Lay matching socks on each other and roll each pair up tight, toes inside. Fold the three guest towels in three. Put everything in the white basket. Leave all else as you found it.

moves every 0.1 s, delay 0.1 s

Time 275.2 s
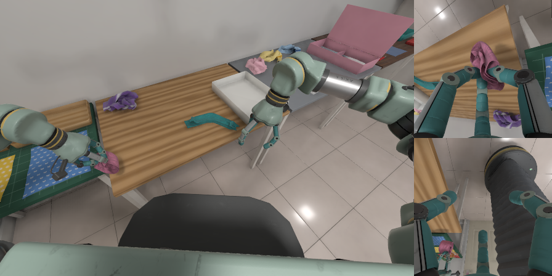C552 R543606334477596486504486401090t500447647i546526646m454526647e614552301 L407619322523596516420528447005t500517647i506495646m495495646e357551253 E503552

R549494464502502495500 L508488501498500504500
R548495465502501496500 L508490501498500503500
R545496466502501496500 L508491501498499503500
R538497471 L506493501498499503500
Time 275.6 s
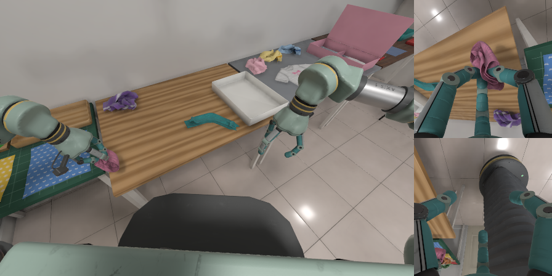C552 R558604323482598489501489401090t500447647i546526646m454526647e626549289 L409615322520597514420524446005t500517647i506495646m495495646e357552256 E503552

R531498476501501497500 L505495501
R520498484
R511499491 L502498500
L501498499
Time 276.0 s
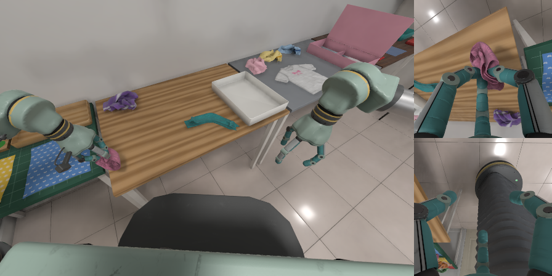C552 R569603316485598491500490400090t500447647i546526646m454526647e633548278 L410614323517598512420521445005t500517647i506495646m495495646e358553260 E503552

hold
hold
hold
hold
